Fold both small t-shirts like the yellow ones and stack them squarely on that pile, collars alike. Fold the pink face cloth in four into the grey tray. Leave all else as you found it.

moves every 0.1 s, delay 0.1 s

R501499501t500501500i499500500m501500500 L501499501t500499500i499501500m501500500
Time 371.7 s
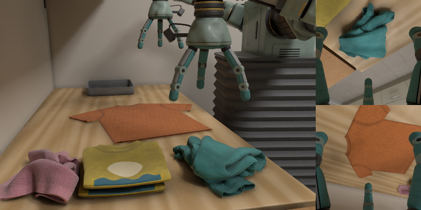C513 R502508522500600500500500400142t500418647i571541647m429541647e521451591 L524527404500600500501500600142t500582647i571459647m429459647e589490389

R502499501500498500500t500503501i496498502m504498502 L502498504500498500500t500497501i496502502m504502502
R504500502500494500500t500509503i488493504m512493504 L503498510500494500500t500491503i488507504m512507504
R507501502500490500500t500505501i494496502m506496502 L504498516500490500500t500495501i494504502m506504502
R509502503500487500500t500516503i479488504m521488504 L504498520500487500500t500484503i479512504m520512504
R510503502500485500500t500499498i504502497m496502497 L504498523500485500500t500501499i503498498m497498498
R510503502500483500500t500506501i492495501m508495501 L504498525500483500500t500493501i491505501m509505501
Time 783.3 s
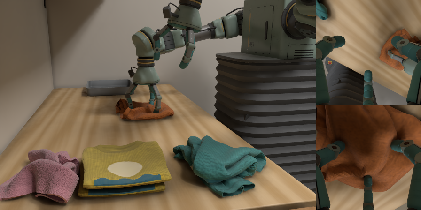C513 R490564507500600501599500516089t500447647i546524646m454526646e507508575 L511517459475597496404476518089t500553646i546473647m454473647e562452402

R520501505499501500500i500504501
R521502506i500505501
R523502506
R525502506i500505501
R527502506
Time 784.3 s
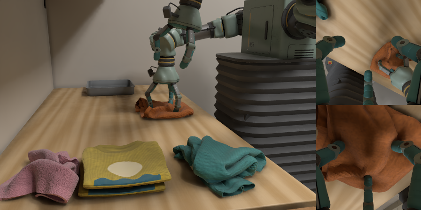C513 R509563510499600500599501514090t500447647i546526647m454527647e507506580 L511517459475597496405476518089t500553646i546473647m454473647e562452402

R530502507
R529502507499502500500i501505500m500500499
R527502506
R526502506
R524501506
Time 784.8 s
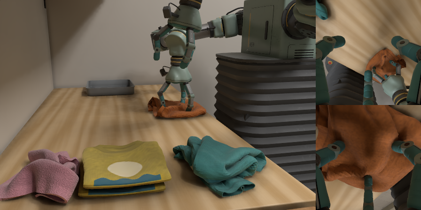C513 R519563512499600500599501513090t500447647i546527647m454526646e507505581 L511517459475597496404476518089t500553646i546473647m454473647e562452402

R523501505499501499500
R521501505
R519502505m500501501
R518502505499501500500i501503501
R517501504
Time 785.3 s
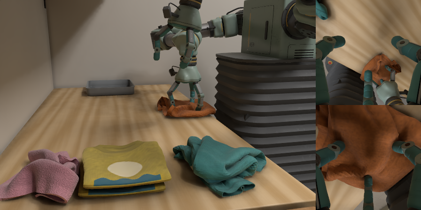C513 R527563513500600500599500512091t500447647i546528646m454527646e506504580 L511517459475597496404476518089t500553646i546473647m454473647e562452402

R515501504i501502501
hold
R506502502i501502500
Rm500499500
hold
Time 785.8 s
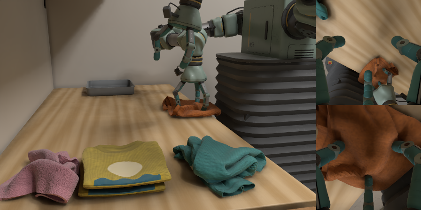C513 R532563514500600500599500512090t500447647i546527647m454527647e506504579 L511517459475597496405476518089t500553646i546473647m454473647e562452402

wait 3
R501495501500501500500m499501500
R501491502500502500500t500499500i502503501
R501486502499503500500
R501483502499503500500i502502500m499501500
R500481501499504501500t500499500i501500500
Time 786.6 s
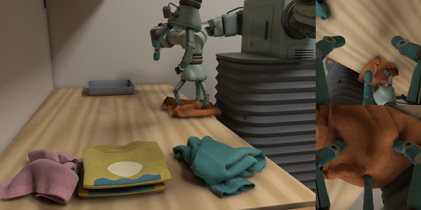C513 R532561514500600500599500510093t500446647i548529647m454527647e506501579 L511517459475597496404476518089t500553646i546473647m454473647e562452402

R499481501500504501500t500499500i500499500m499501500
R499483501500504500500t500499500
R499486501500505500500t500497500i501499500m497501500
R499491501500509500500
R498495500500514500500t500496500i503501500m496502500
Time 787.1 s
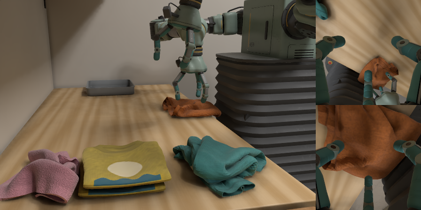C513 R532555515500600500600500504095t500445647i548529647m452528647e505494579 L511517459475597496405476518089t500553646i546473647m454473647e562452402

R498497500500519500500
R497498500500522500500t500496500i504502500m497502500e500497501
R497498500500523500500m497502500
R497499500500523500500t500497500i503502500m497502500
R497499500500523500500t500497500i503502500m497502500
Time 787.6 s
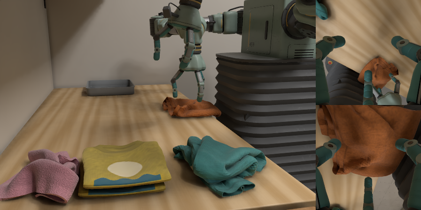C513 R530553514500600500598500478105t500439647i552530647m448530647e505491579 L511517459475597496405476518089t500553646i546473647m454473647e562452402

R496499500500523500500t500497500m497502500
R496499500500521500500t500497500i503502500m497502500
R496498500500520500500t500496500i503502500m497502500
R497498500500518500500
R497499500500517500500t500497499i503502499m497502499
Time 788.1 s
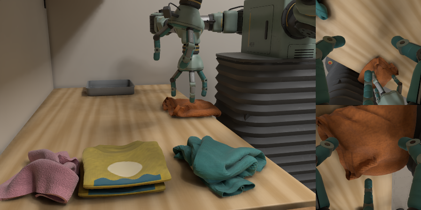C513 R528553514500600500586500448114t500435647i556533647m444533647e505488579 L511517459475597496404476518089t500553646i546473647m454473647e562452402

R497499499500515500500
R497499499500514500500t500498500i503501500m498501500
R497499499499513500500i502501500
R498499500500512500500
R499499501500508500500
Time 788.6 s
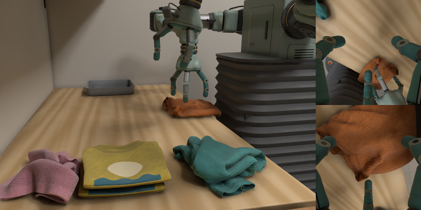C513 R527553513500600500572500430122t500431647i560535647m440535647e505485579 L511517459475597496404476518089t500553646i546473647m454473647e562452402

hold
hold
hold
R500500501
R499502500
R499504500
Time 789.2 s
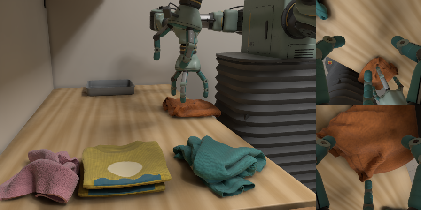C513 R526553513500600500567500425122t500431647i560535647m440535647e505484579 L511517459475597496405476518089t500553646i546473647m454473647e562452402

R499506500
R499506500
R499506500
R499505500
R499506500e500510501
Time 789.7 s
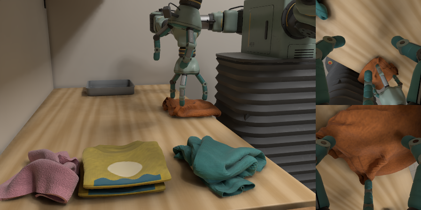C513 R526556513500600500567500425122t500431647i560535647m440535647e505487579 L511517459475597496405476518089t500553646i546473647m454473647e562452402

R498506501e500511503
R498506501e500511503
R498505501e500508503
R499505500e500509502
R499506500e500507501
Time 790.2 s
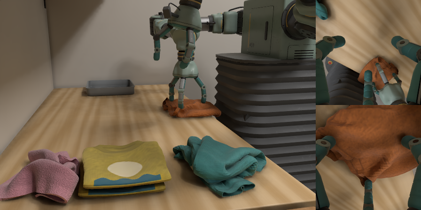C513 R524559513500600500567500425122t500431647i560535647m440535647e505490580 L511517459475597496404476518089t500553646i546473647m454473647e562452402

R499506500e500508501
R499506500
R499506500
R499506500
R498506500
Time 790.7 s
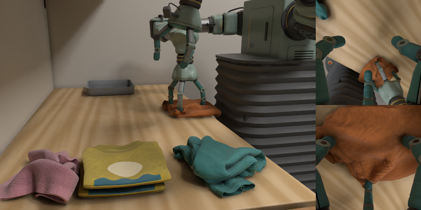C513 R524562513500600500567500425123t500431647i561535647m440535647e505493579 L511517459475597496405476518089t500553646i546473647m454473647e562453402

R498506500i499500500
R499506500
R500505501499500501500t500499500i498499500
R500503501
Ri497498501
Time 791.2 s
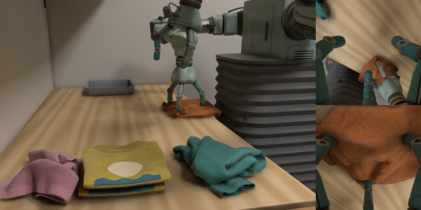C513 R523564512500600500567500425124t500430647i562536646m440535647e505495579 L511517459475597496405476518089t500553646i546473647m454473647e562453402

R501499501500500500500i496498501
hold
Ri495498502
Rt500501500
hold
Ri495498501
hold
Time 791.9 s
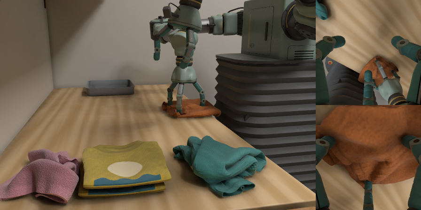C513 R523564512500600500567500425123t500430646i561535647m440535647e505494579 L511517459475597496405476518089t500553646i546473647m454473647e562453402

R501498501499500501500
R501494501
R501490502
R500488502
R500486502
R500485502
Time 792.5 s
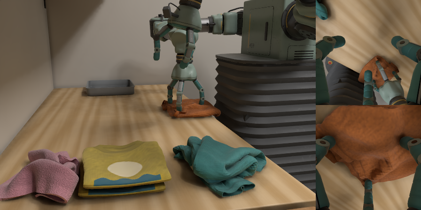C513 R523561513500600500567500425121t500431647i558534647m440535647e505492580 L511517459475597496404476518089t500553646i546473647m454473647e562453402

R501483502i502501500
R501481502i501500499
R500480503499500501500t500503501i498498500m504498501
R500478504t500510501i488493501m513493501 L501499501500499501500
R499476506498500501500t500505500i497498500m503498500 L501498502500499503500
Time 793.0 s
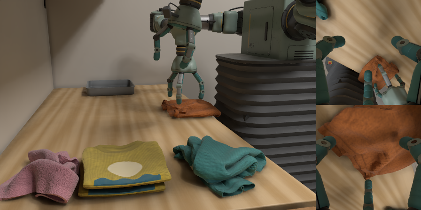C513 R523554513499600499567500425117t500432647i557533647m442534647e505486580 L511517459475597496405476518089t500553646i546473647m454473647e562453402

R497474508497499501500t500503499i499499499m502499499 L501498504500498504500
R494473512497499501500t500505499i499499499m501499499 L502497506500497505500
R491472516496499501500t500502499i497498499 L502497508500497505500
R488471522497499501500t500509500i496498500m508495500 L502496510500497506500
R484470526496499501500t500504500i495497500m505497500e508491538 L501495512500497506500
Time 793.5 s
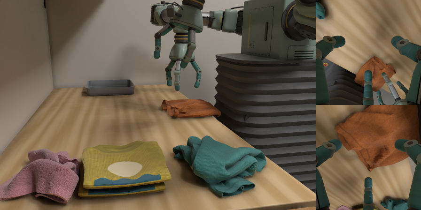C513 R520543517498600495567498426102t500441646i550529646m449530647e506479587 L511516461470595495406470514089t500553646i546473647m454473647e562452402

R482469530496499501500t500510500i491495500m510494500 L501495515500497506500
R479469533496499501500t500507500i495497500m505497500 L501494517500497505500
R477469536497499501500t500507500i490495500m509495500 L501494518500497505500
R475469538497499501500t500505500i495497500m505497500 L501494519500497505500
R474470540497499501500t500511500i490495500m509495500 L502494519500497505500
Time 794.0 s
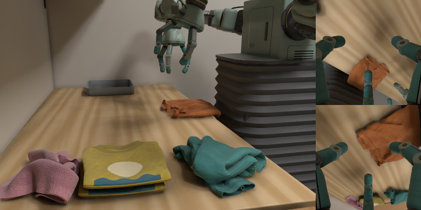C513 R512531531496599490568495427078t500452646i541524647m460523647e511474605 L511514467462592494408463510090t500553646i546473647m454473647e559451406

R473470541497499501500t500508499i491495498m509495498 L502493520500497505500
R473472541497499501500t500502500i497498500m503498500 L501493520500497505500
R474473540497499501500t500505500i496498500m504498500 L501493520500498505500
R475475538498499501500t500508501i497498501m503498501 L501493519501498504500
R475476537498499501500t500510500m505497500 L502493518501498504500
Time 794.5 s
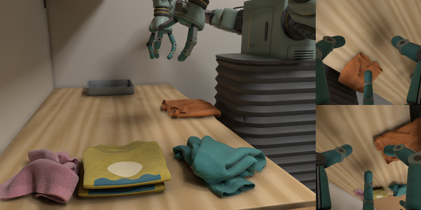C513 R501519548495599485570492429060t500462646i533519646m467519646e520472622 L511512475456589492410456506090t500553646i546473647m454473647e555448412

R476477535498500501500t500505500i496498500m504498500 L502494517500498503500
R477479534498500501500t500505500i495497500m504497500 L502495516500498503500
R479480532498500501500t500505500m504498500 L501495516500499503500
R480480531498499501500i496498500m504498500 L501494515500499503500
R484484524t500503500i496498500m504498500 L501495511500499503500
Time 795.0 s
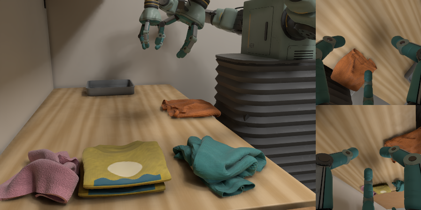C513 R491510563494598481570491429043t500472646i526515646m474515647e527471632 L512510483452587491412452504090t500553646i546473647m454473647e551445419

R491490514i496498500m504498500
Rt500507498i492495497m509495497 L501498502
Rt500501500i498499500m502499500
Rt500507498i492495497m508495497
Rt500497501i502501501m497501501
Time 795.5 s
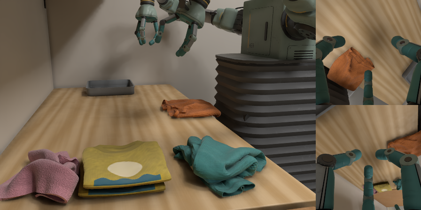C513 R487507568494598480571490430030t500477646i520512645m480511645e529471634 L512509485450586491413450503090t500553646i546473647m454473647e549444422

hold
Ri504502502
R502499498 L502499498
hold
hold
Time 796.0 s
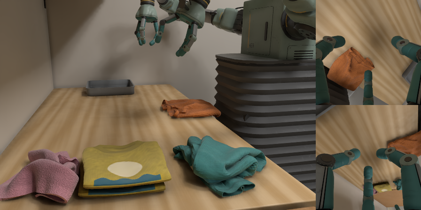C513 R487507568494598480571490430034t500475646i522512646m478512646e529471634 L512509485450586491413450503090t500553646i546473647m454473647e549444422

L501499498
hold
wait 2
B499500500
R501498499 B492500500
B481500500
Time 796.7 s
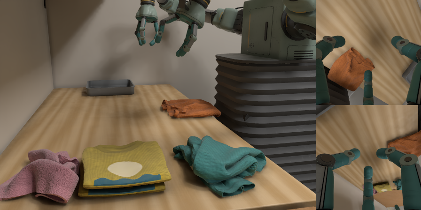C513 R487507567494598481571490430034t500475646i522513647m478512646e529471634 L512509485450586491413450503090t500553646i546473647m454473647e550444422

B467500500
B454500500
B444500500
B438500501
B434500501
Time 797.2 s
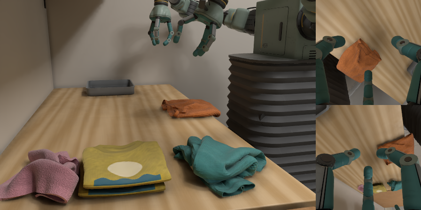C513 R505507570494598481571490430034t500475646i522513647m478512646e547470638 L529509488450586491413450503090t500553646i546473647m454473647e567443425

B434500501
L499500499 B436500500
B442500500
B449500500
B460500500
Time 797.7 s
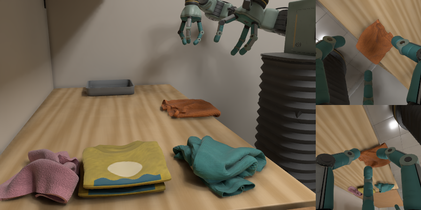C513 R540507576494598480571491430034t500475646i522513647m478512646e584471643 L565509494450586491413450503090t500553646i546473647m454473647e605444432

B472500500
B486500500
hold
hold
hold
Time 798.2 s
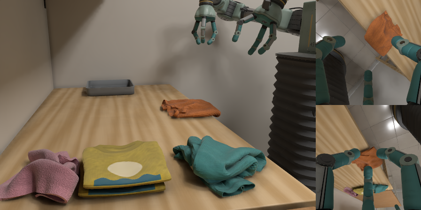C513 R550507578494598480571491430034t500475646i522513647m478512646e591471644 L575509496450586491413450503090t500553646i546473647m454473647e612444433

hold
hold
hold
hold
hold
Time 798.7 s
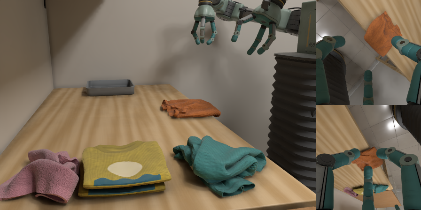C513 R550507578494598480571490430034t500475646i522513647m478512646e591470645 L574509496450586491413450503090t500553646i546473647m454473647e612444433

hold
hold
hold
hold
R501501499 L501501499
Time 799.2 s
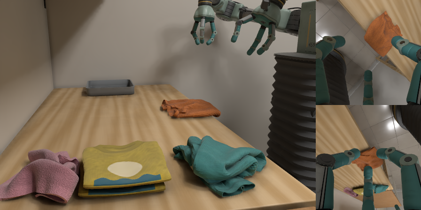C513 R550507578494598481571490430034t500475646i522513647m478512646e591470645 L574509496450586491413450503090t500553646i546473647m454473647e612444433

R501506499e498508498 L501506499e499509500
R501514499e498516498 L501514499e499517500
R501521500e499523498 L501522499e499524500
R501528500e499528499 L501528500e498529500
R501530500e498530499 L501531500e497531500
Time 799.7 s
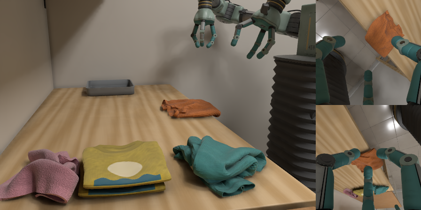C513 R550512578494598481571490430034t500475646i522513647m478512646e591475645 L574513496450586491413450503090t500553646i546473647m454473647e612448433

R502529499e498530499 L502529500e498530500
R501526499e498528498 L502527499e499529499
R501524499e498527498 L502525499e500528499
R501524499e498527498 L501525499e500528499
R501524499e498527498 L501525499e500528500
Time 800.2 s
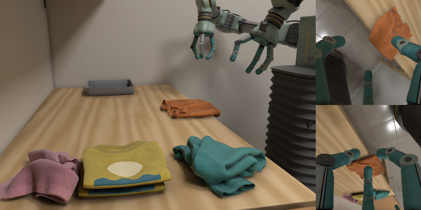C513 R550524578494598481571490430034t500475646i522513647m478512646e591487645 L574526496450586491413450503090t500553646i546473647m454473647e611460433

R501524499e498527498 L501525499e500528500
R501525500e499528498 L501525500e499529500
R502525500e499528498 L501525500e500529500
R502527500e499529499 L501526500e499530500
R501526499e499528498 L501527499e500529499
